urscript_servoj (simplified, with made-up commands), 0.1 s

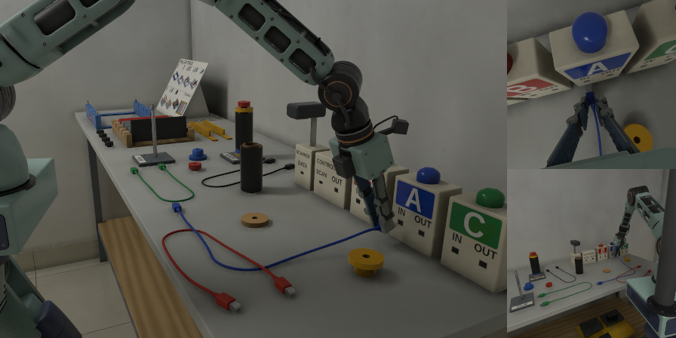R joints -1 49 -12 81 34 32 -46, 718 -38 906, 39 10 -92, 26 -97 1, 16. Torso joints 374. Base. Camera 330 -764 1244, 18 94 -29, 98 -19 0
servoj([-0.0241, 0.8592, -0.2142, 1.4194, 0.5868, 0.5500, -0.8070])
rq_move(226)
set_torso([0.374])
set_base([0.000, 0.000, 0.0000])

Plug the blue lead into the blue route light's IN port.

servoj([-0.0312, 0.8711, -0.2245, 1.3917, 0.5799, 0.5749, -0.7891])
rq_move(255)
set_base([0.000, 0.000, 0.0001])
